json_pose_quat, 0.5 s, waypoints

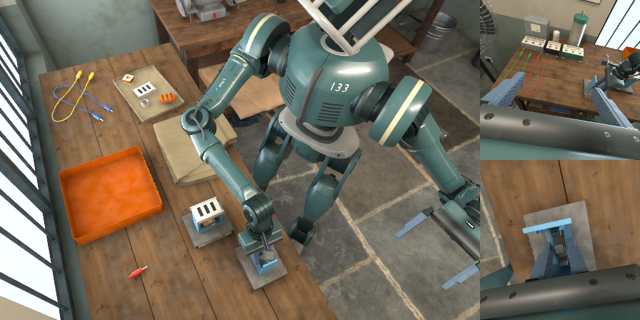R 467 114 52, 12 25 -96, 89 -45 0, 24. L 355 406 327, 81 -33 -48, -40 -92 -5, 110. Base. Camera 773 222 964, -48 -33 -82, -61 79 4
{"right": {"position": [0.467, 0.114, 0.052], "rotation": [0.074, -0.843, -0.520, -0.117], "gripper": 0.024}, "left": {"position": [0.355, 0.406, 0.327], "rotation": [0.082, 0.840, -0.187, 0.502], "gripper": 0.110}, "base": [0.000, 0.000, 0.000]}

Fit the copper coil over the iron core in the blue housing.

{"right": {"position": [0.466, 0.112, 0.109], "rotation": [0.070, -0.847, -0.514, -0.116], "gripper": 0.043}}
